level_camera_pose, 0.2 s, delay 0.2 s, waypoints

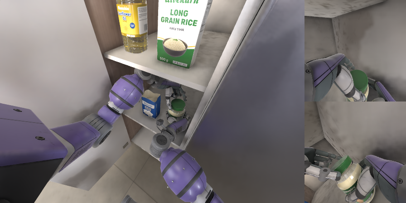R 127 453 360, -2 31 95, 100 0 2, 74, tips 15 2 124, 21 91 125, 4 91 125, -13 91 122. L 125 378 364, 35 83 -44, -84 6 -55, 55, tips 15 1 124, 15 -94 126, 6 -44 73, -10 -40 65. Camera 507, 0 71 70, 100 0 0
R532613340498531595600500502074t500500500i500500500m500500500r500500500 L531594341535583456416506445055t500500500i500500500m500500500r500500500

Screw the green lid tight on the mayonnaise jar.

R532613340498531595600500502060t503550491i499471497m500487499r500493500 L531594341552582477452505412056t500501500m500500502r500500502
